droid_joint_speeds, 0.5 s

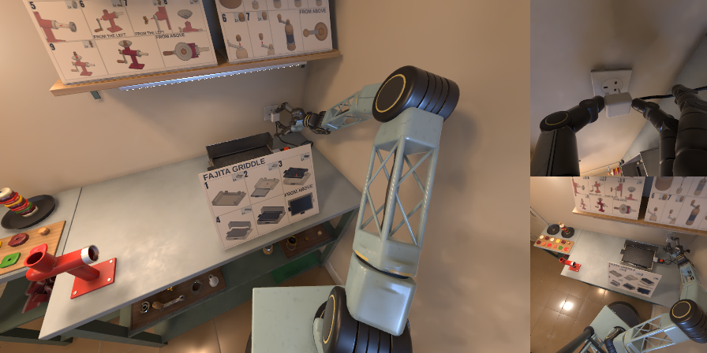R joints 22 45 22 90 97 42 47, 980 102 172, 68 69 -26, -23 -14 -96, 43, tips 0 -34 175, 30 96 176, 0 32 178, -30 94 176. Torso joints 411. Base. Camera 20 201 703, 69 -2 -72, -3 -100 0

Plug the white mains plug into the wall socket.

[-0.03, 0.04, -0.02, -0.11, -0.13, 0.02, 0.15, 0.81, 0.000, 0.000, 0.000, 0.000, 0.000, 0.000, 0.000, 0.000, 0.000, 0.000, 0.000, 0.000, 0.000, 0.000, 0.000, 0.000]
